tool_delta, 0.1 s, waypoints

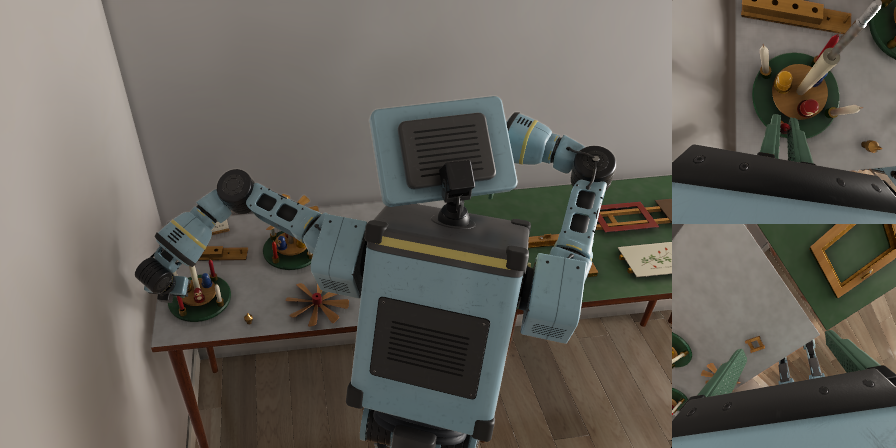R 348 1147 1466, 0 100 0, 95 0 -31, 110. L -494 1363 1293, 6 86 50, 99 1 -13, 11. Base. Camera 1462, -2 65 76, 100 3 0

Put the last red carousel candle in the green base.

R501501500 L495499511500500500497 B500500500
